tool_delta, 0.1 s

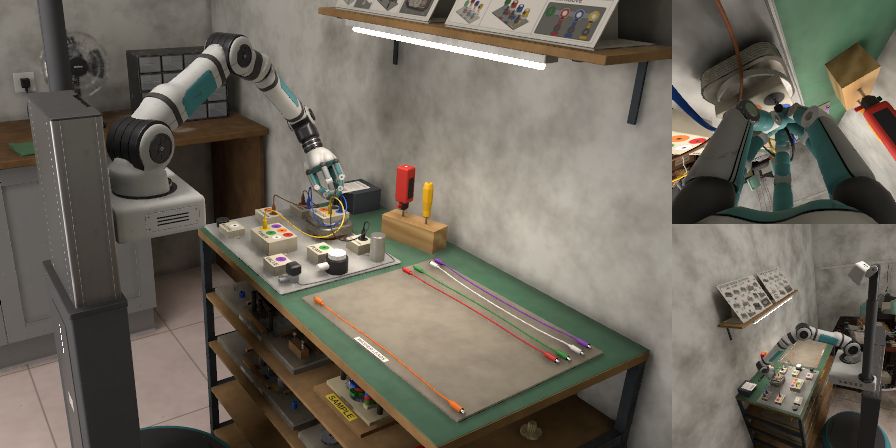R 10 695 1910, 42 81 -42, 58 -59 -56, 3, tips 0 -8 139, 9 -5 146, 8 6 143, -8 7 144, -9 -5 145. Base. Camera 817, 1 38 92, 100 -2 0

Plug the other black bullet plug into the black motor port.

R500496504500500500528t500519485i458515452m475471461r526468459l540516455 B500500500
